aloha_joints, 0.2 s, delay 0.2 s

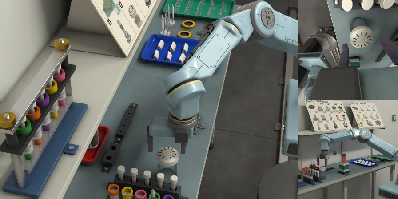R joints -34 54 45 57 -65 98 -59, 457 515 115, 0 0 -100, 99 17 0, 70. Torso joints 400. Camera 310 1399 1001, 19 -75 -63, -97 -25 0
[-0.594, 0.946, 0.790, 0.989, -1.138, 1.703, -1.024, 0.98, 0.400]

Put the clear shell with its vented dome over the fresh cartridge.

[-0.583, 0.941, 0.795, 1.018, -1.132, 1.678, -1.005, 0.98, 0.400]
